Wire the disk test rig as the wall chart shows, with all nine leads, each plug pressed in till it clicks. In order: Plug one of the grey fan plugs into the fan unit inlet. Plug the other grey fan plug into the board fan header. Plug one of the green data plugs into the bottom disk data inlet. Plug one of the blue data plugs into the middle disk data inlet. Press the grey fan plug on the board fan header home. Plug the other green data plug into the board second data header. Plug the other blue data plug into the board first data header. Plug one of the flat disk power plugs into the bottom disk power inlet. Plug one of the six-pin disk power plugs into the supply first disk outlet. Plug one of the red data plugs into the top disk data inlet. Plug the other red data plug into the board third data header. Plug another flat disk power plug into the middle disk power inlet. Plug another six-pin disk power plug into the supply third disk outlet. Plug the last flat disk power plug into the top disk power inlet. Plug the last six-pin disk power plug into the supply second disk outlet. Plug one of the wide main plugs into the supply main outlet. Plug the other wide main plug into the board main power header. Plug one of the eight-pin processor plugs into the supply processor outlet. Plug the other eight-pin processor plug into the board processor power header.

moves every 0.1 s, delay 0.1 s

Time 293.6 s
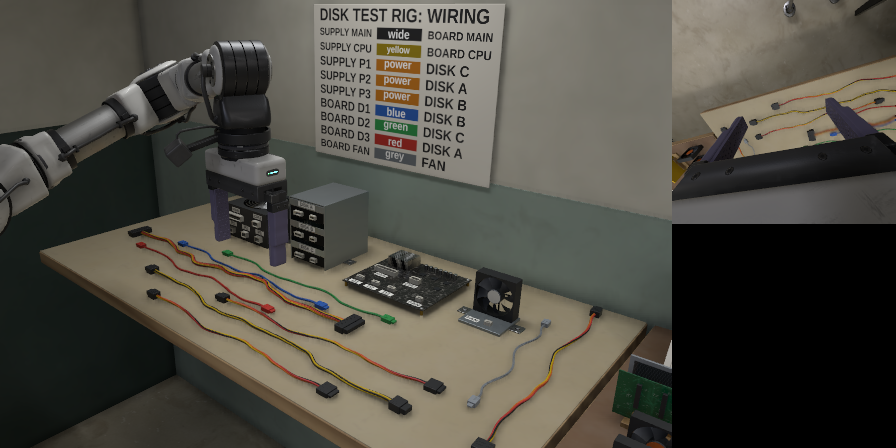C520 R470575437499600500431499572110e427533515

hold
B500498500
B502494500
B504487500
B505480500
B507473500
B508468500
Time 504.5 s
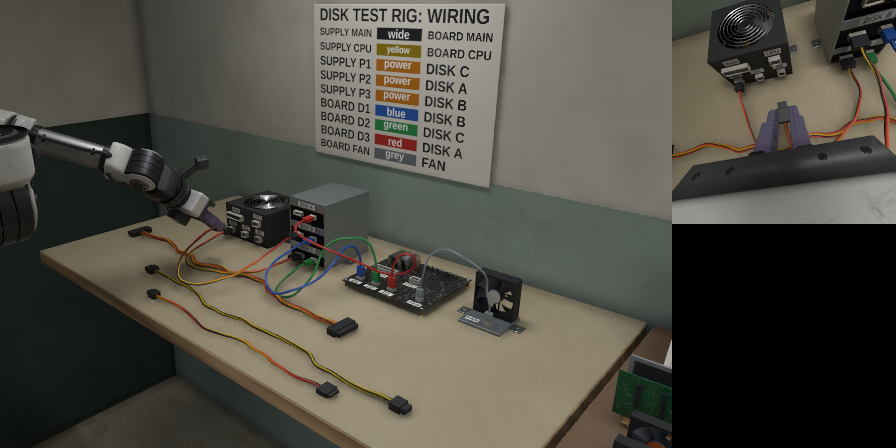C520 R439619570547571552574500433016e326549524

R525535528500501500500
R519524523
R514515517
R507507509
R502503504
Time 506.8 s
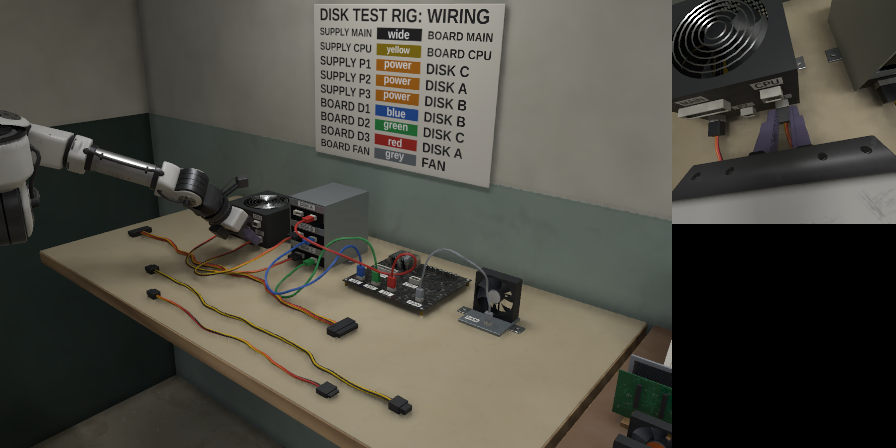C520 R453631586547572551574499432016e343557535

R501501500
R500501500
hold
hold
R501501500500500500510
hold
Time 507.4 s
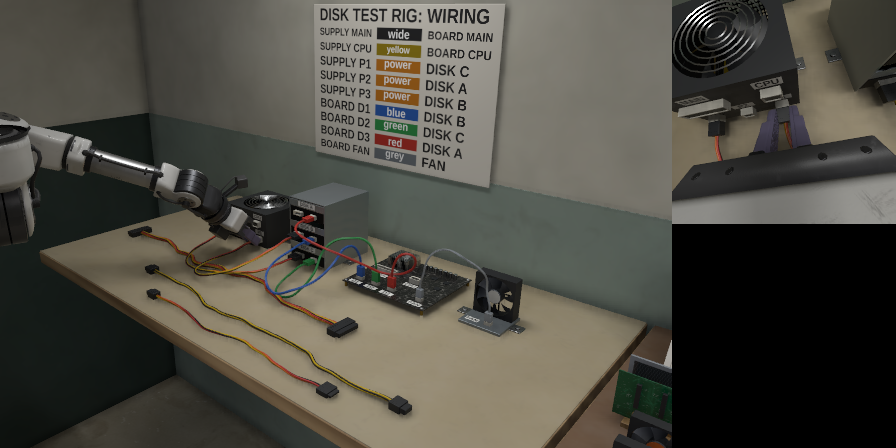C520 R453631586548571551574499432016e342557535

hold
hold
hold
hold
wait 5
R494490494500500500507
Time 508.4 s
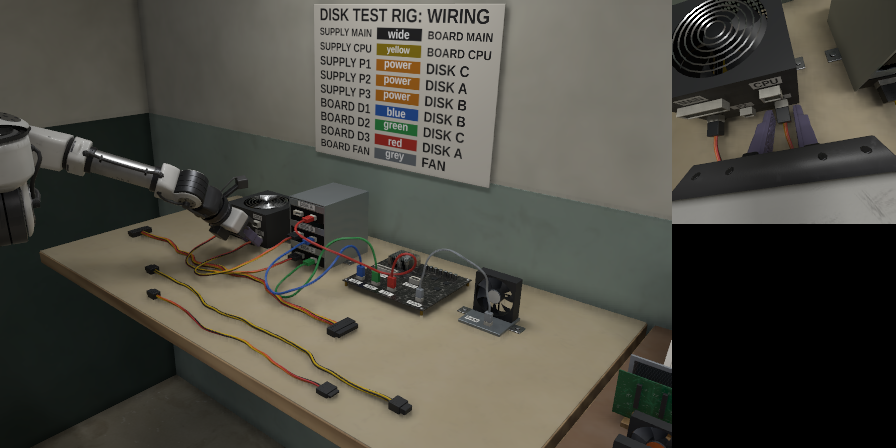C520 R453631586548571551574499432026e342557535

R488480487
R481467480
R478460475500501500500
R476452471500505500500
R478449465500509500500e466462466
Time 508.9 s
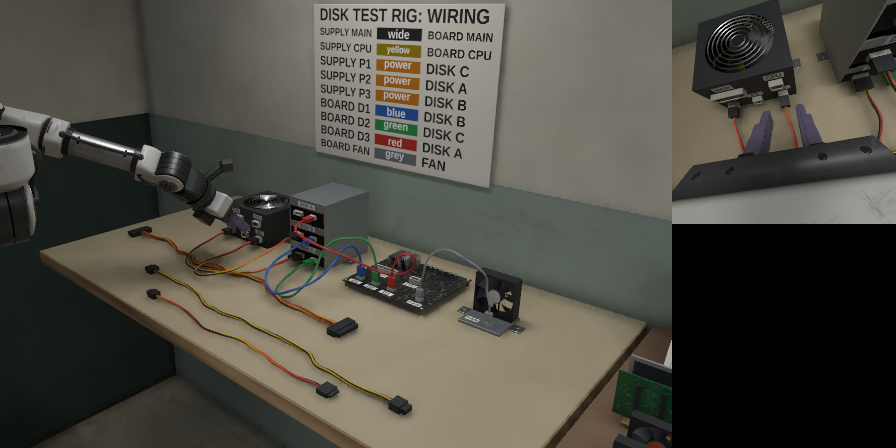C520 R444615576549571550572499431033e332543527

R491457455500516500500e471476470
R507470444500521500500e476497480
R520482437500524500500e489502491
R526489433500524500500
R530493432500523500500
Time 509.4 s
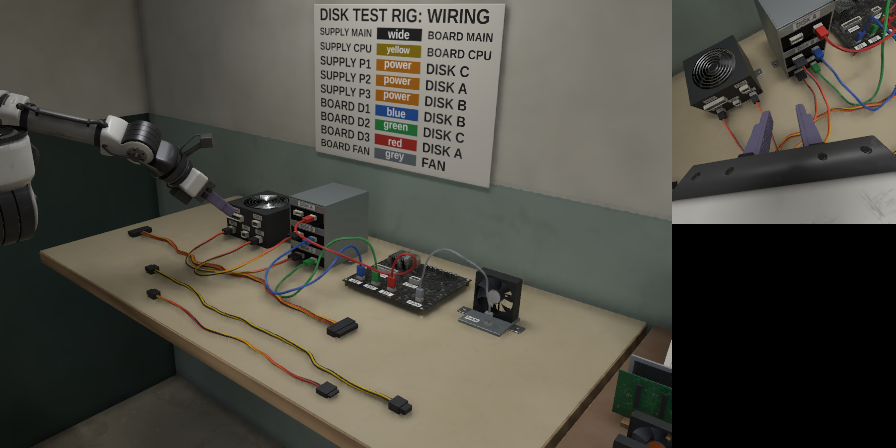C520 R447600549563571532546500411033e322538518

R531497433499522500500
R533499435499521500500
R534500437500521500500
R536502438500521500500e535499524
R537503439500521499500e542500525
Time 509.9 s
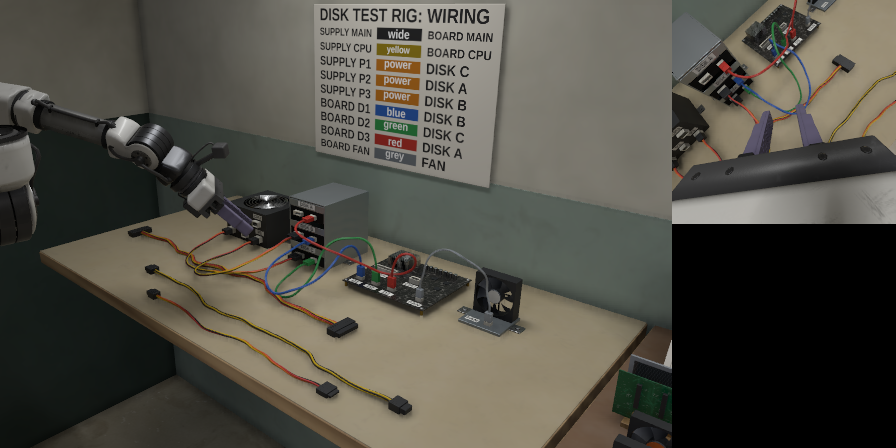C520 R462599517570571508511500401033e334536526

R536505438499521500500e548502525
R535506436499522500500e553505524
R532508433500522500500e557507523
R528509431500522499500e560510519
R524512429500521499500e562512516
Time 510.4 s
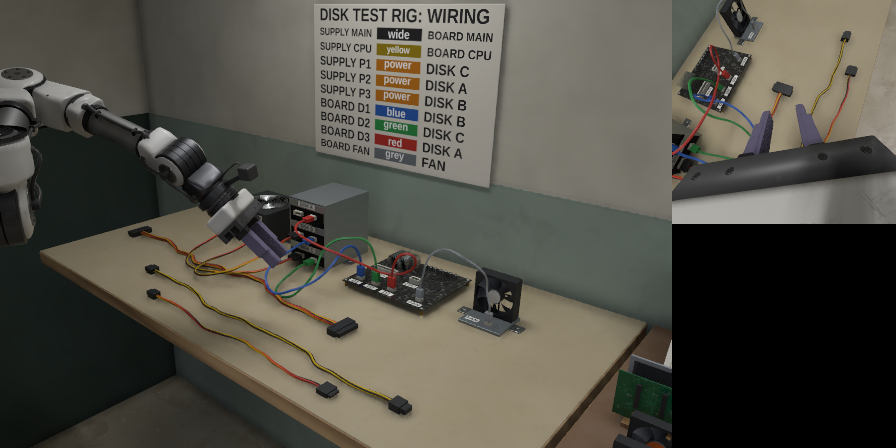C520 R479603484568571482474500403033e361539537

R522516431500522500500
R521521433500522500500e569508505
R520526440500522500500e568510499
R517532453500519499500e557515497
R513535468500516500500e544519497
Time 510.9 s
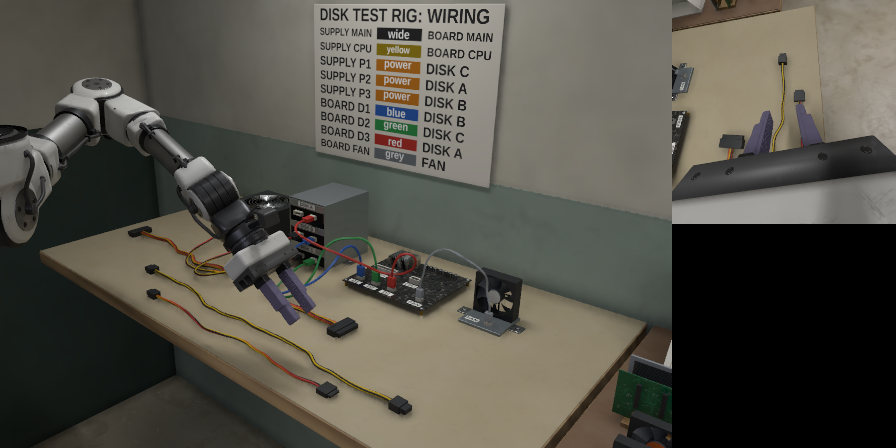C520 R488614453557571459441500419033e394545539

R508532483500510500500e526519499
R504524493500506500500
R500514499
hold
hold
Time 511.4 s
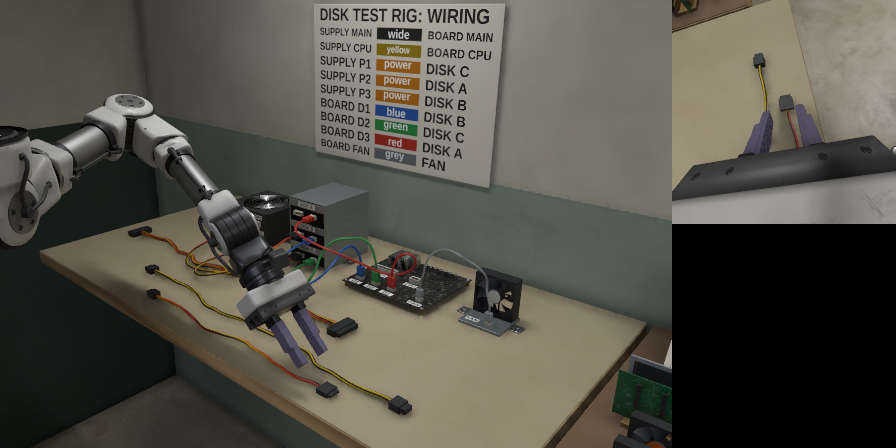C520 R490625449553571453433500426033e402551539

hold
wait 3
R505504496
R510509491
R513514487
R513516487
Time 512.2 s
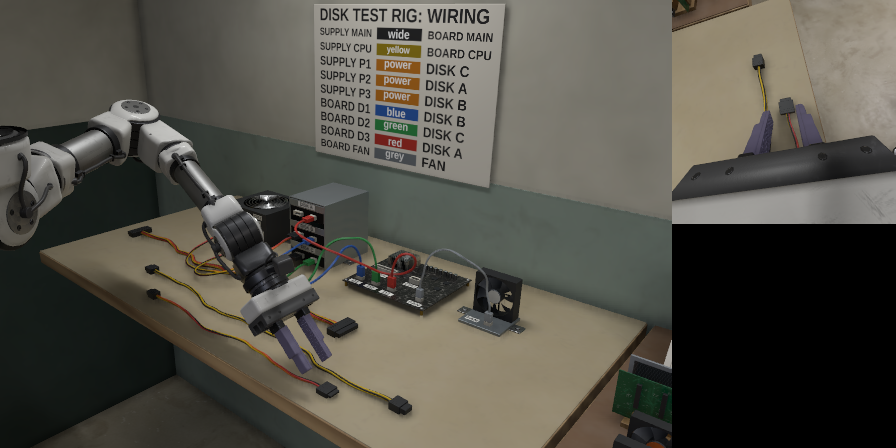C520 R493628446553571453433500426033e406555538

R511516489499500500500
R507515492
R504511497
R501507499
hold
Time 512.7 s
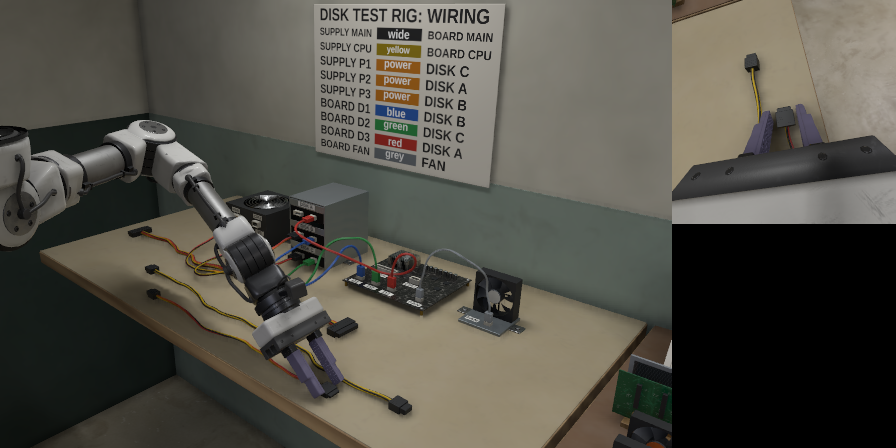C520 R497634442553570452433500426033e411563537

R500502500
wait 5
R500502500501500500467
hold
hold
hold
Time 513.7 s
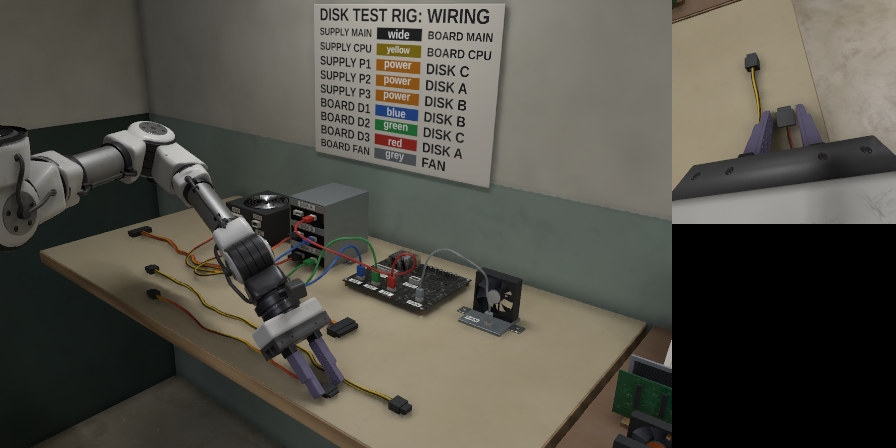C520 R496634442552570452432500426024e411563537

hold
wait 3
R500489503500499500500
R499476507500497500500
R496465518499493500500
R492464531500487500500e464481510
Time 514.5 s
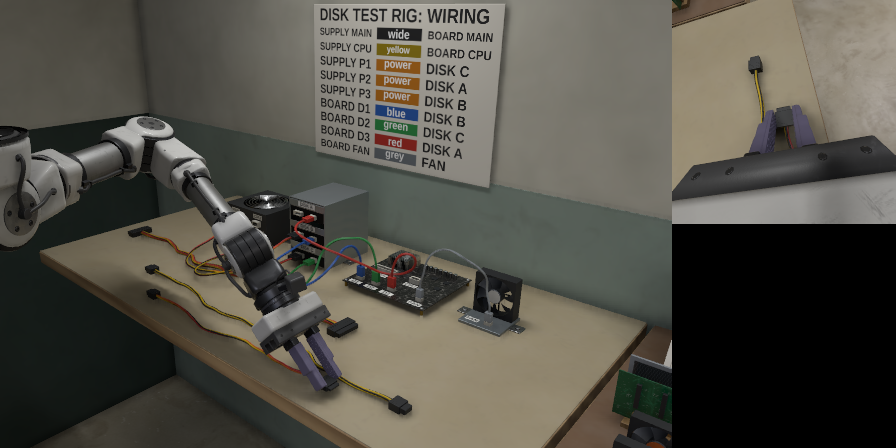C520 R496628444554570453435500424023e408557538

R490464546500482500500e452484511
R488465554500479500500
R487467559500477500500
R486469560500476500500
R486471561500476500500
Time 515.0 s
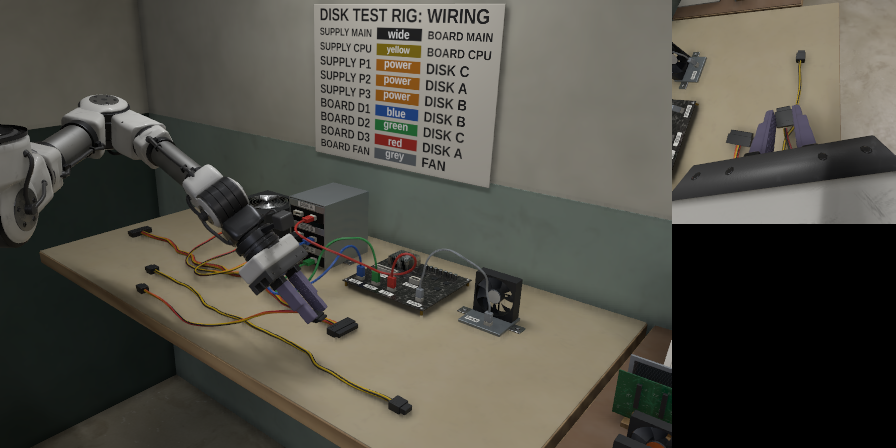C520 R491610469566570473463500407023e382548541

R485473561500476500500
R484475562500475500500
R483477562500474500500
R481481563500474500500
R480485564500474500500
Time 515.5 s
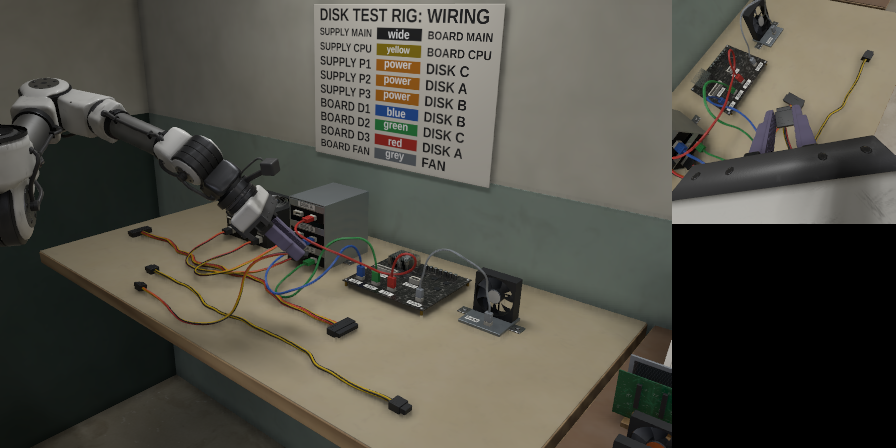C520 R483598499571570503505499400023e360541538

R478490564501474500500
R477494564501473500500
R475499563500473500500
R475503563500473500500
R477510562500473501500
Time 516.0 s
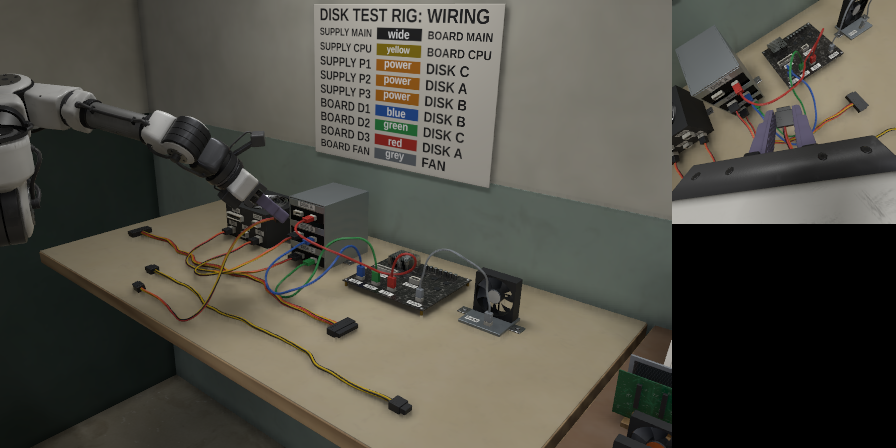C520 R472594531563570534549499413023e348541534

R483516559500474501500e505505503
R499522548500481500500
R514525536501490500500
R520521524
R517513517
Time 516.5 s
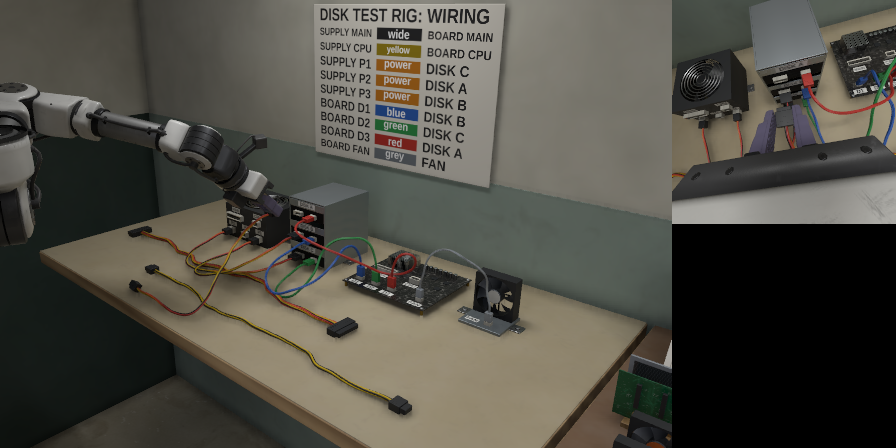C520 R470603556548570552574500433023e355547538

R509506508
R504502502
R501501500500500500500
hold
hold
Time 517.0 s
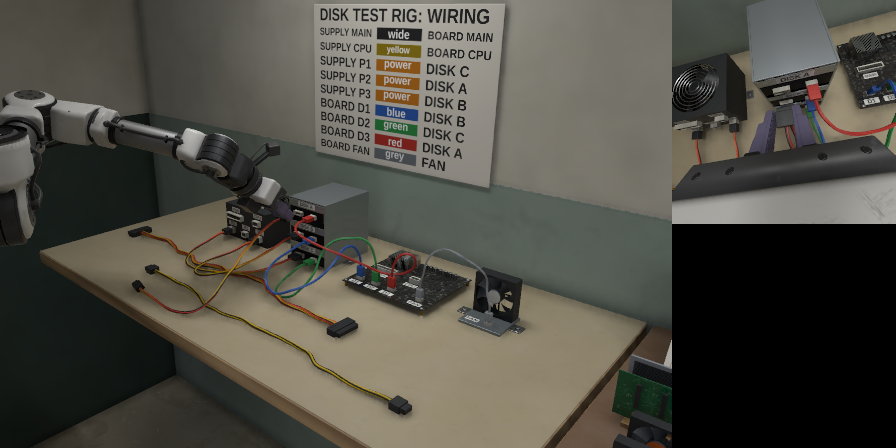C520 R474606559548570553574500433023e357548539

R500500499
hold
hold
hold
hold
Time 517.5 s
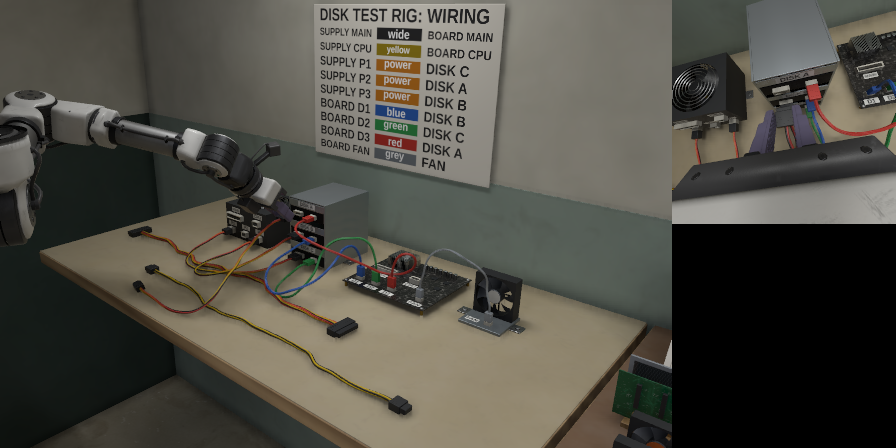C520 R474606559548570553574500433023e357548539

hold
R504499504
R509499508499500500500
R510499509
R508500508
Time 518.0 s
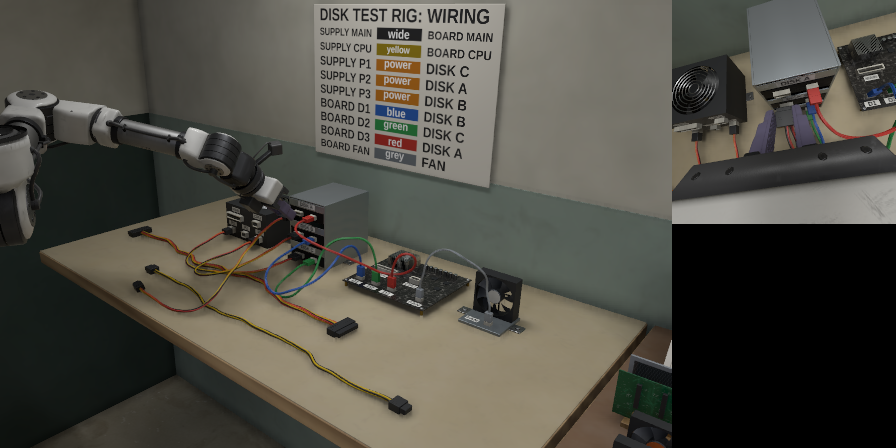C520 R476606561548571552574499433023e359548539

R505500506
R505500506
R505500505
R506500506
R507500508
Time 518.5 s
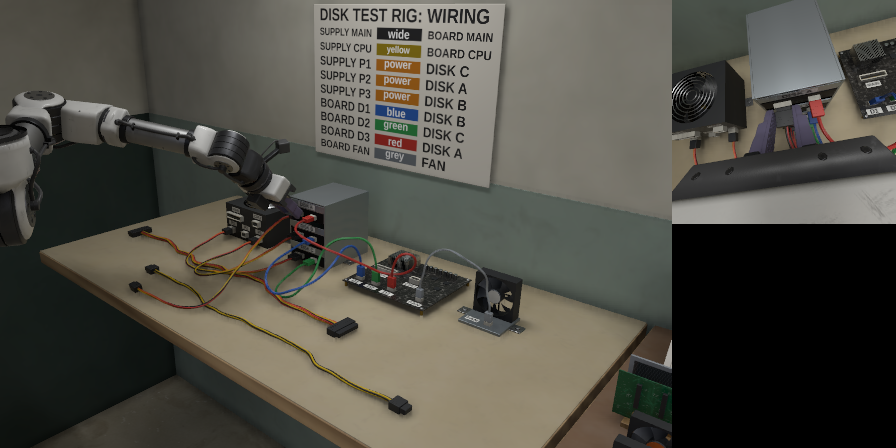C520 R478606563547571551574499433023e361548540

R507500509
hold
hold
R502500503
R500499501
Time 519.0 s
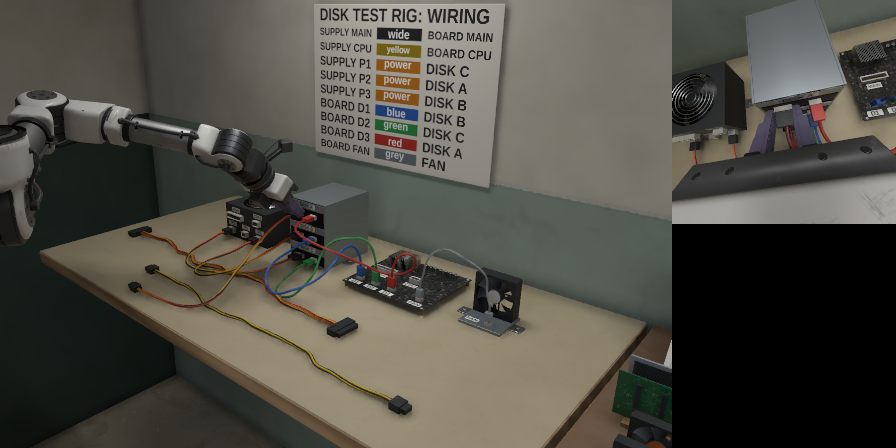C520 R479606564547572551574499433023e362548540

R500499500
hold
hold
R500499500501500500510
R500499500501500500509
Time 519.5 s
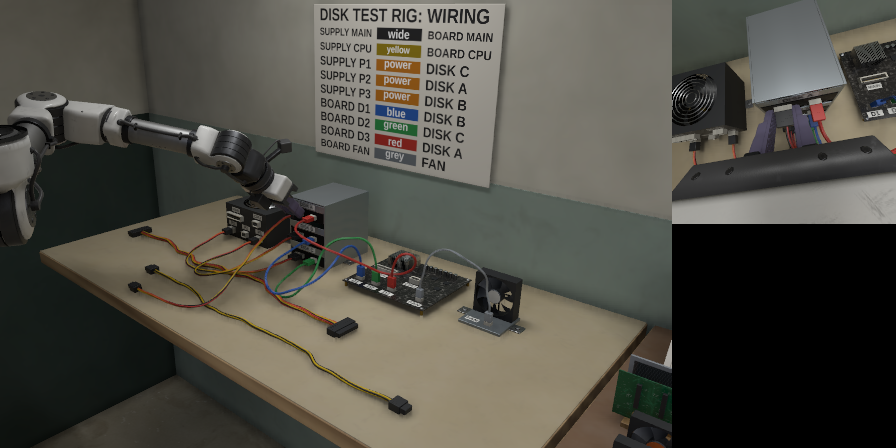C520 R479606564548571552574499433023e362549540

hold
hold
hold
hold
hold
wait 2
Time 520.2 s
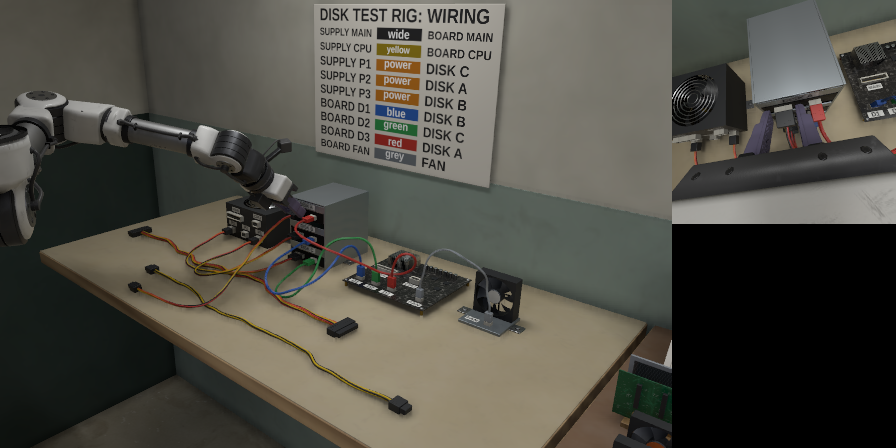C520 R479606564548571552574500433032e362549540

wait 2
R494492494499498500500
R488484488499495500500
R478479482500488500500
R471483479500481500500e499480495
R462489475500474500500
R455495473500471500500
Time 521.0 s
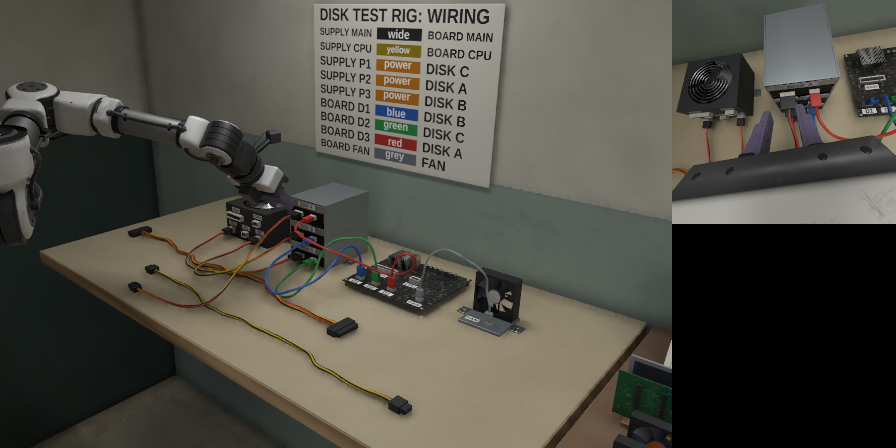C520 R469598557537571560585499448032e360541538

R450499472500470500500
R448502472500470501500e504490498
R447505472499470501500e505494499
R447507472499470501500e506497500
R448510473500469501500e508491500
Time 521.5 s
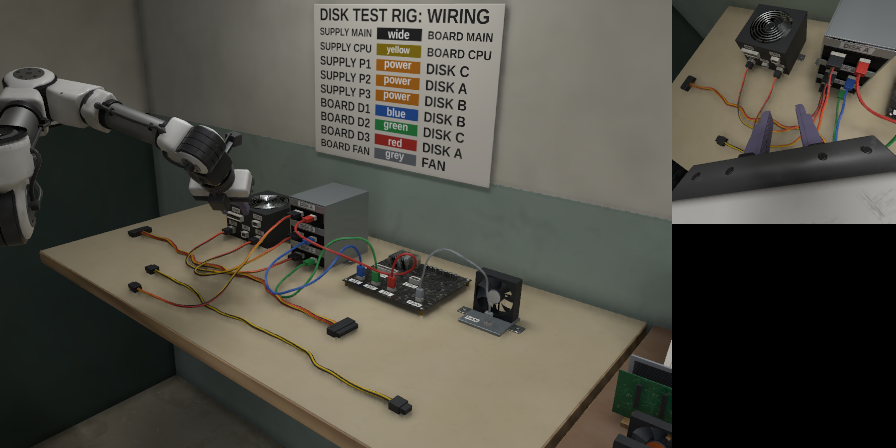C520 R444598543504571570600499496032e361538537

R450513474500469501500e511486498
R453515476500469501500e511488498
R456518477499469501500e511490498
R458525479499469500500e511498500
R461532480499471500500e512496500
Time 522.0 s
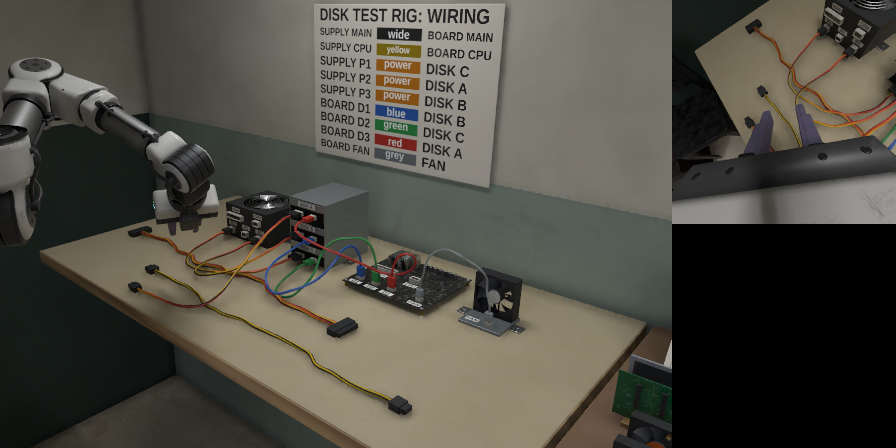C520 R421605531468571563589500546032e365533536

R466538482499475501500e510507505
R473538485500481501500e508517508
R482533488500488500500e506521508
R489525492500494500500e506509505
R495513495e505501502
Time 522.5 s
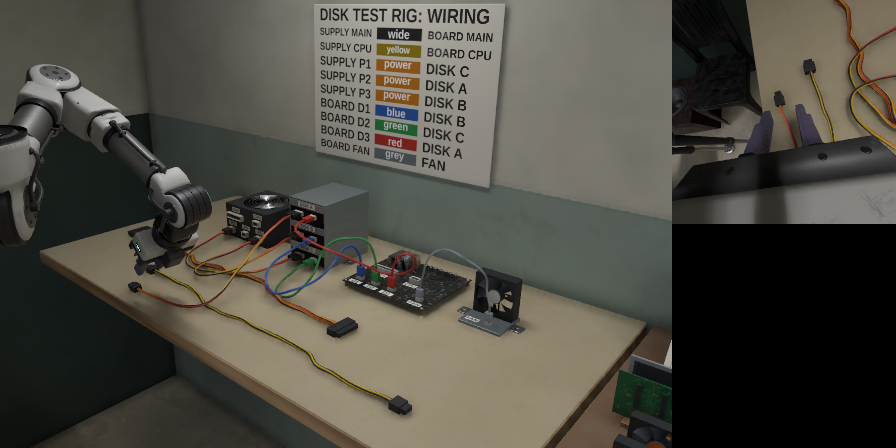C520 R407623524449571549569500572032e370539538

R498504498e503498500
Re501498499
R500500500
hold
hold
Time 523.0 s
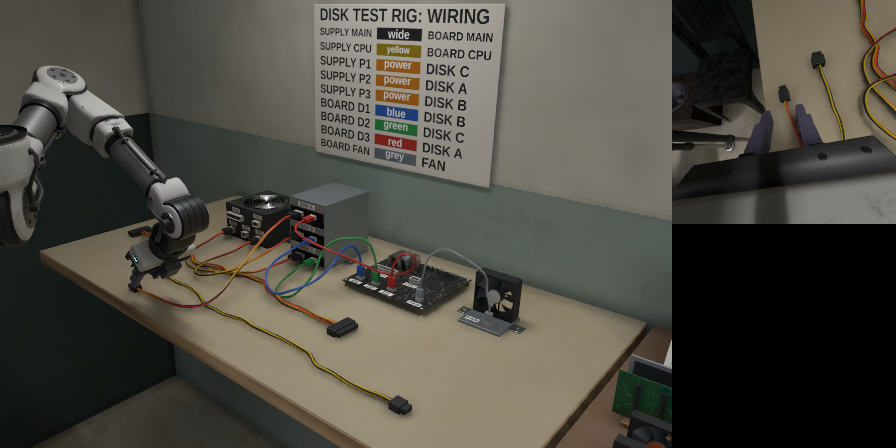C520 R406625523448571548568500573032e371538538

hold
R495504505500500500497
R490508511500500500497
R485512515501500501500
R484514516
R486515513501500501500
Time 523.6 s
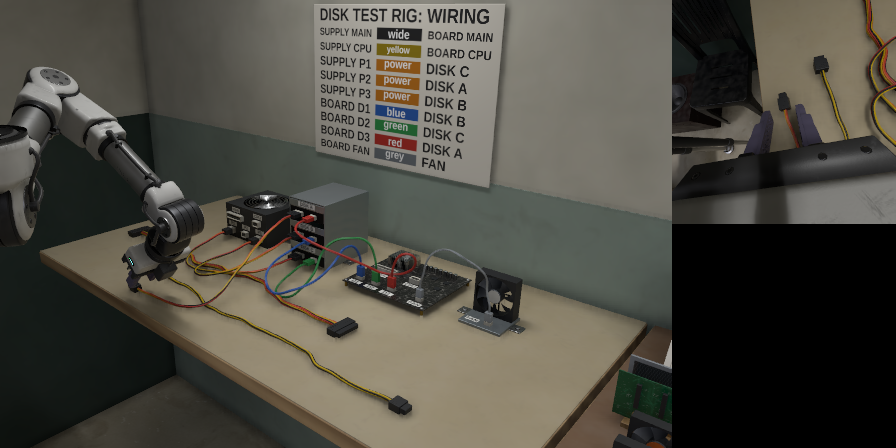C520 R401629528448570549568500573029e365539538

R491514509
R496511505
R498508502
hold
hold
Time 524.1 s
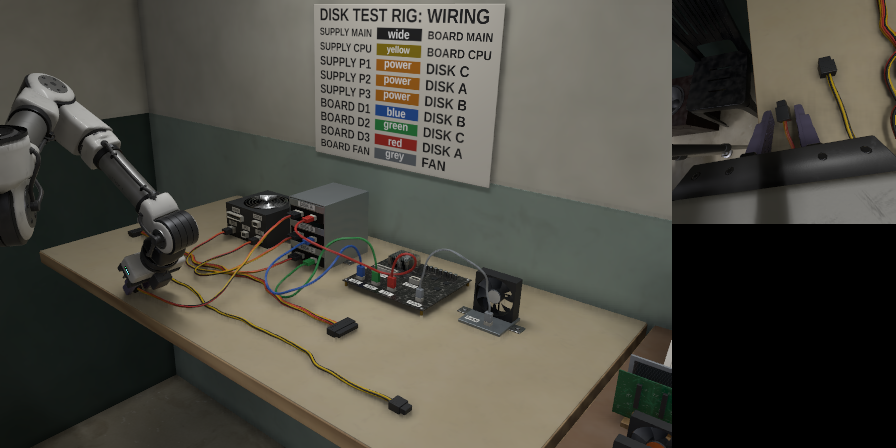C520 R398634531447569549568500573029e364541539

hold
hold
hold
hold
hold
R500501500500500500470
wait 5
R500501500
hold
hold
hold
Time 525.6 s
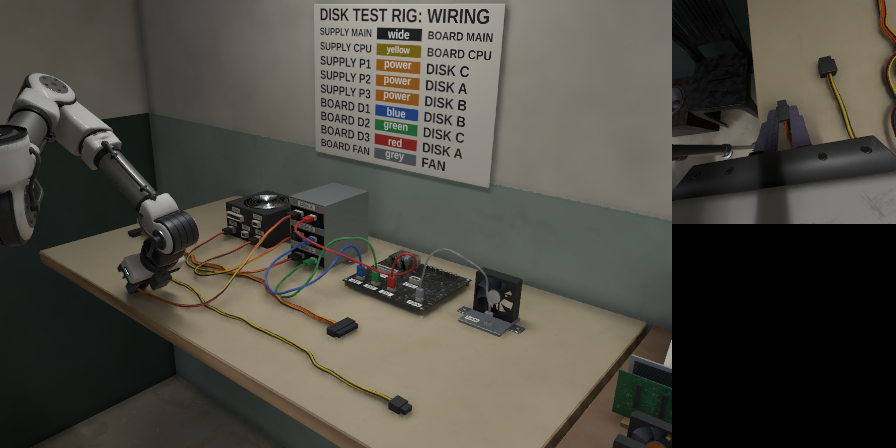C520 R398634530447569549568500573016e364542539

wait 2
R505489505500502500500
R510475511500505500500
R516462519499511500500
R519457525499518499500e481467482
R523459534500526499500e464484484
R523465540500531499500e450505486
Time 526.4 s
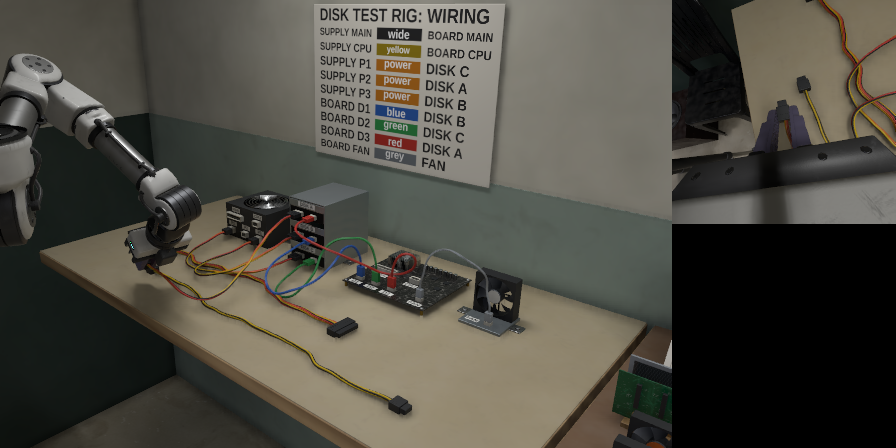C520 R405619539458570557580500559016e356529533

R520473542500534500500e444514484
R516479540500535500500e440521480
R511485534500535499500e438529475
R508488529500535499500e440523469
R507492522500535499500
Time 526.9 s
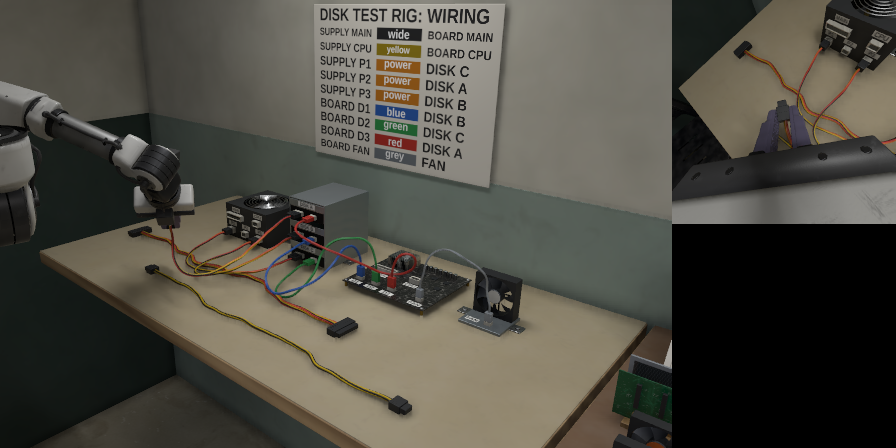C520 R414607557496572570600500506016e327539522

R508494517500535500500
R511498517499535500500
R514503520499534500500
R519515526499531499500
R524528530499526499500
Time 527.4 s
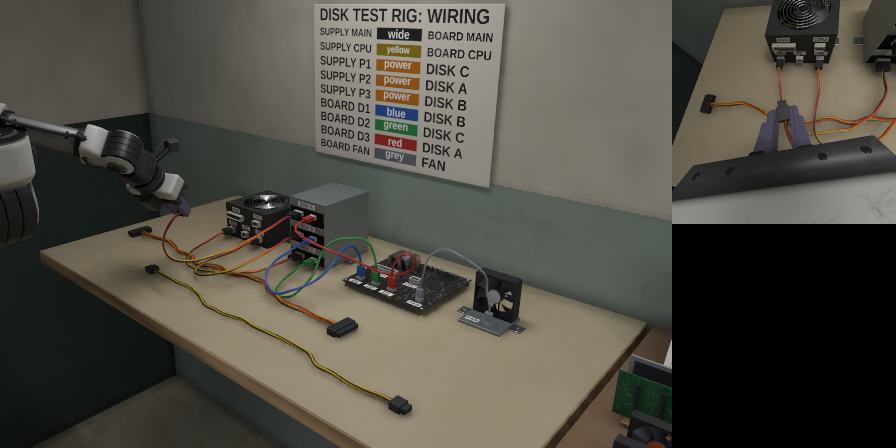C520 R419606567534572560587500450016e314540511

R529541533499517499500
R531548533499509500500
R529547531
R526539527500501500500
R521527521
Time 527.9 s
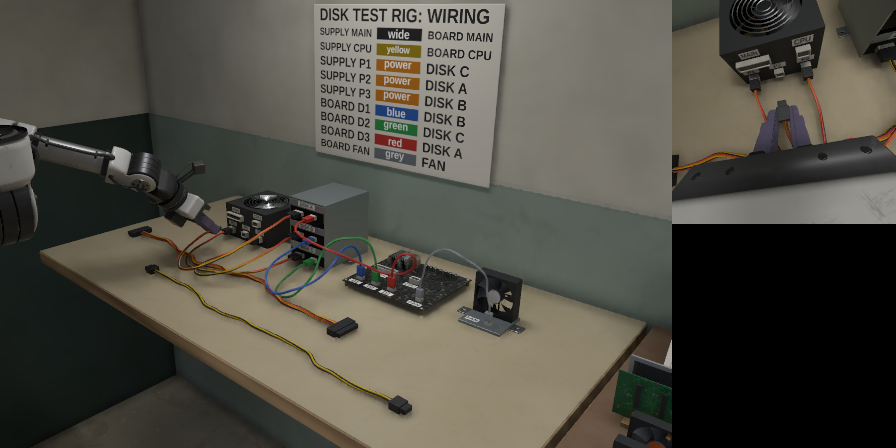C520 R433625583547573550574499432016e326554525

R515517515
R508508508
hold
R501501500
hold
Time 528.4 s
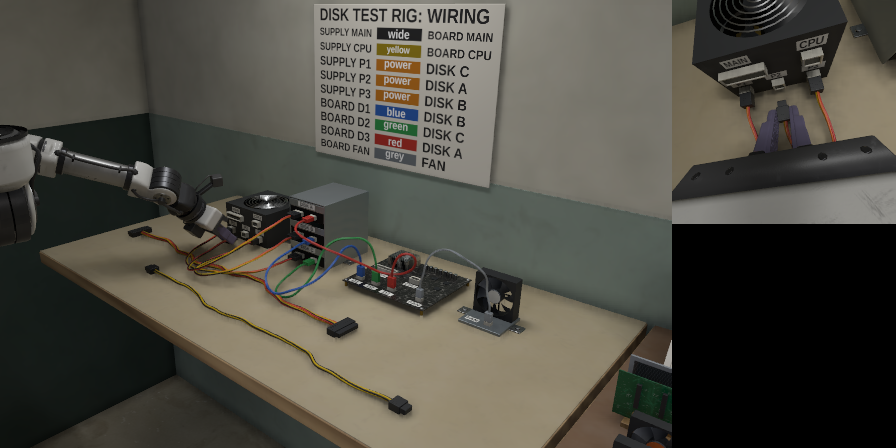C520 R438631589547572551574499432016e331558529

hold
hold
hold
R503500504
R507499508
R508499509499500501500
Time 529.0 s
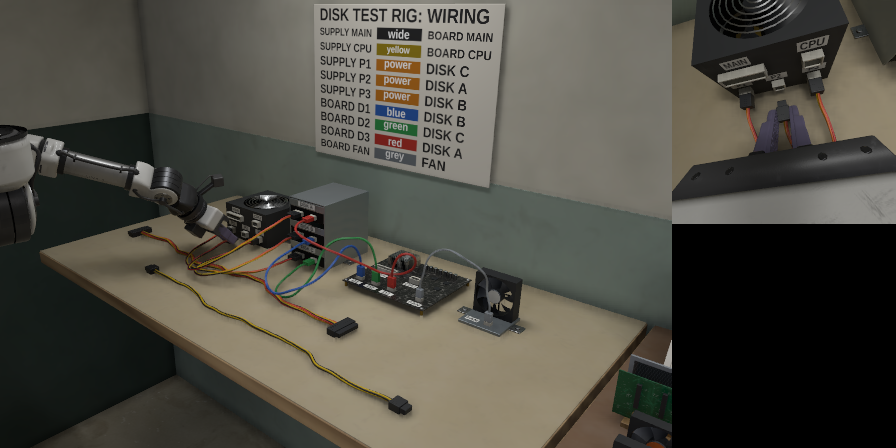C520 R440631590547573550574499432016e332558530

R507499508
R506499507500500500500
R506500506
R506500507
R507501508
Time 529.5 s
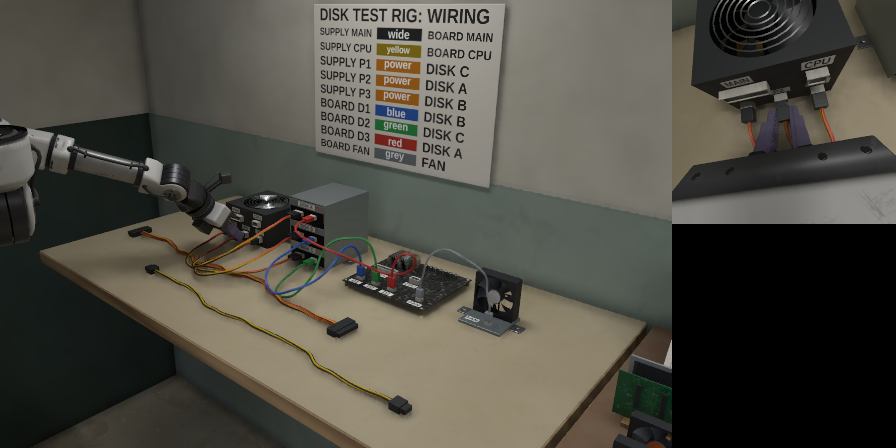C520 R442631593546573550574499433016e336557532

R508501509
R508502509
R508502509
hold
R503501503
R501501500
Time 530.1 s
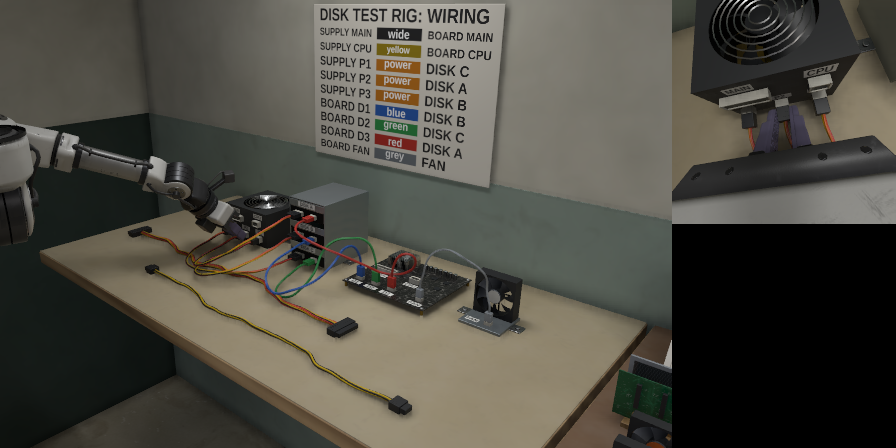C520 R443631594546574549574499433016e338557533

R500501500
hold
hold
R501500500500500500510
hold
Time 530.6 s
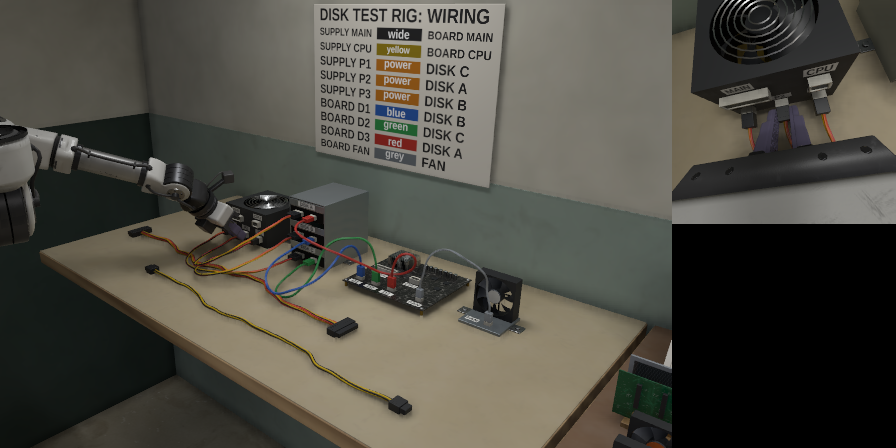C520 R443631594547573550574499432016e337557532

hold
hold
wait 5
R495492494500500500510
R489482488
R483469482
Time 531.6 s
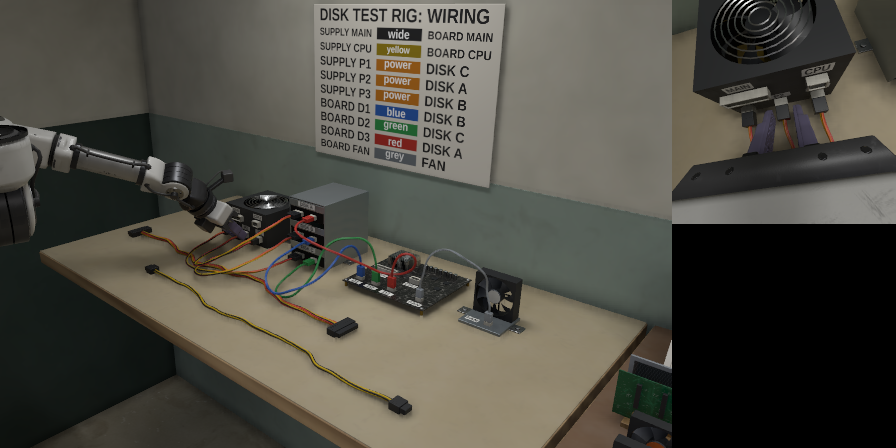C520 R442628592547573550574499433027e335555531

R480461478500499500500
R476455474499496500500
R473454474499492500500
R469463483500483500500
R467478495501474500500
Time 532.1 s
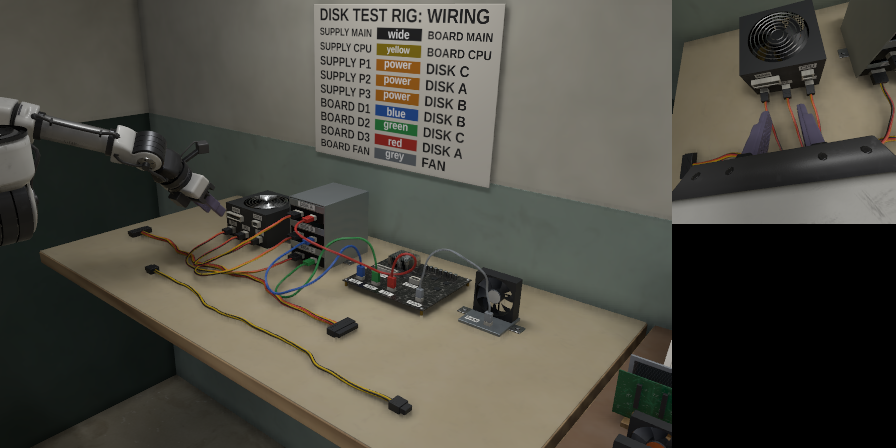C520 R429607581540573555581499442036e323539519

R465493508501469500500
R464501516500467500500
R462506520500467500500
R462508522501467500500
R462509523501467500500
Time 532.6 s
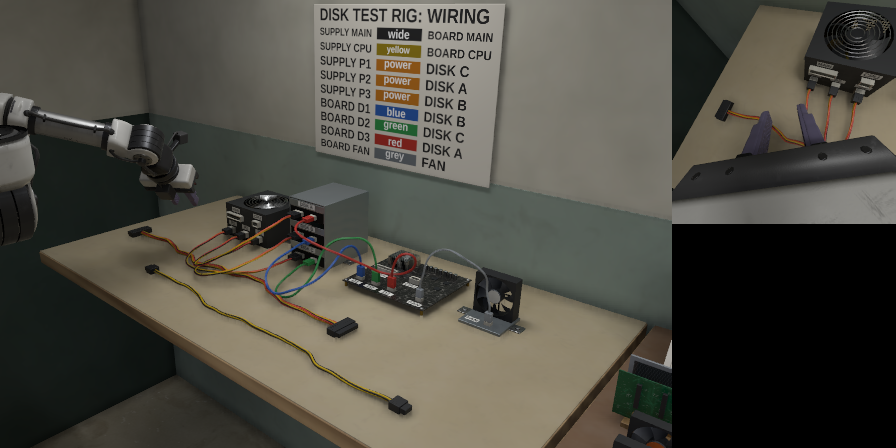C520 R411607589505572569600500493036e324540521

R463509522501467500500
R463510521500467501500e516505514
R465511520500467501500e520507516
R466513520501467501500e519511516
R468517518501468501500e521516517
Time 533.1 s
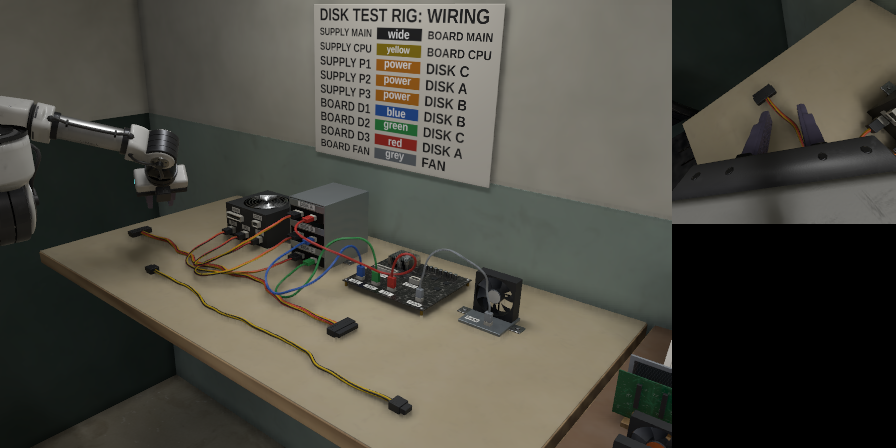C520 R393612599467572562588500547036e333545528

R474522514500472501500
R482526510500477500500
R490526506500485500500
R496521503501493500500
R500512501501498501500
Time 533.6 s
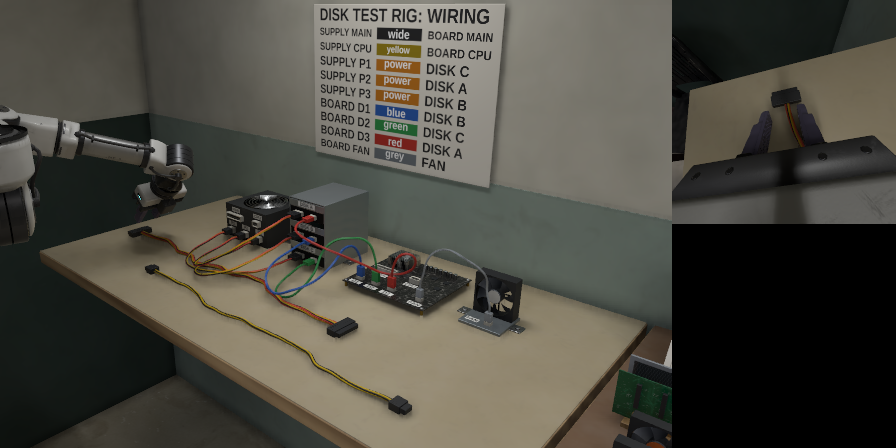C520 R385624604448571547567500574036e340554533

hold
R500500500500500500500
hold
hold
hold
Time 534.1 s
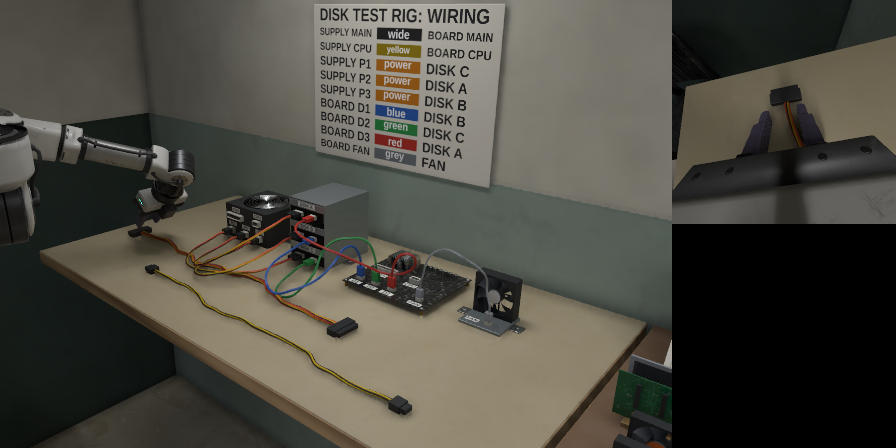C520 R385625604448571547567500574036e340555534

hold
R500500500500500500527
hold
hold
hold
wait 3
